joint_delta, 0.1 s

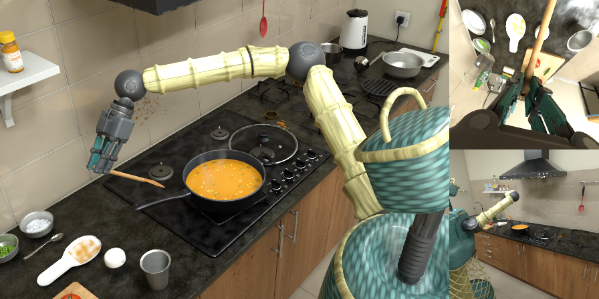R joints 131 45 54 91 -36 -56 -45, 830 -181 350, 19 59 -79, -95 31 0, 15. Torso joints 630. Base. Camera 162 608 1098, 29 -76 -58, -94 -35 -1

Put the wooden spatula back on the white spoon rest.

R474413496444480488534485 B500500500
